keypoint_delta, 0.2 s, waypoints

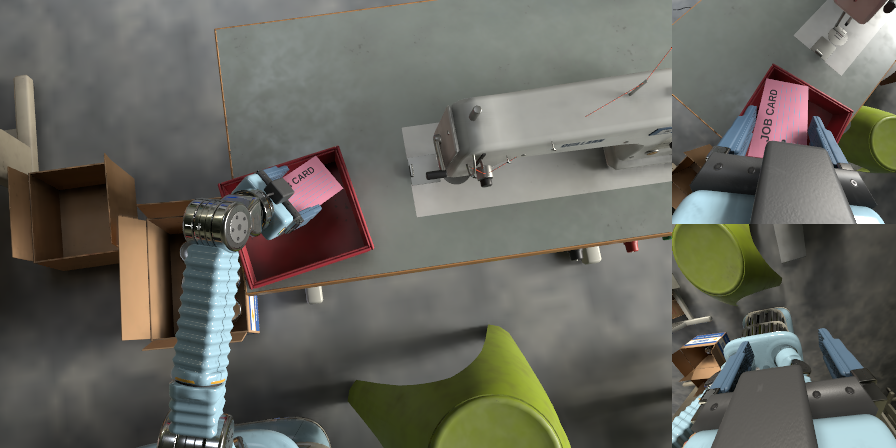R 207 1011 -601, 0 100 0, 14 0 -99, 94. L -68 1054 244, 43 81 39, 64 3 -77, 76. Camera 1962, 0 98 18, 100 0 0

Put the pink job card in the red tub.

R500500500500500500500501500 L477513491496503480515508483
